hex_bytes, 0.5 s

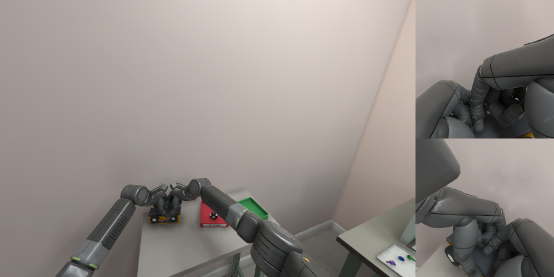R -178 514 507, -46 85 -26, -49 0 87, 31, tips 15 16 125, 13 81 126, 6 44 74, -10 40 66, -21 39 59. L -190 535 533, 37 93 0, 7 -3 -100, 26, tips 15 -19 125, 15 -74 125, 6 -44 67, -10 -42 59, -21 -41 53. Base. Camera 1392, 0 30 95, 100 -1 0

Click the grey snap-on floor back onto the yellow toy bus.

6596D3617800800800B228008008008207C280180080080080080080080080080082280C7C8800800800E448018057FE800800800800800800800800800800800800800800800
